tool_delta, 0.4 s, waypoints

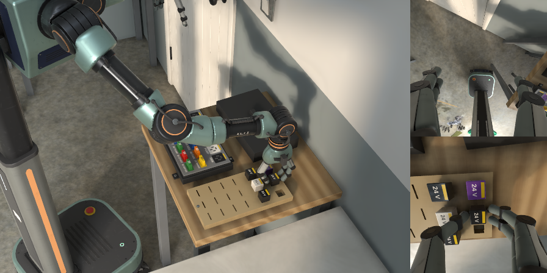R 221 1218 1037, 2 100 1, 93 -2 38, 34, tips 0 -26 145, 12 26 147, -12 25 147. L -117 1048 1676, 0 100 0, 68 0 -73, 126, tips 0 75 145, 12 -74 147, -12 -74 147. Base. Camera 1243, 1 71 70, 100 -1 0

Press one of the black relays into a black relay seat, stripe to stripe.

R500500501500500500491t500504500i500495500m500495500 L500501500 B500500500
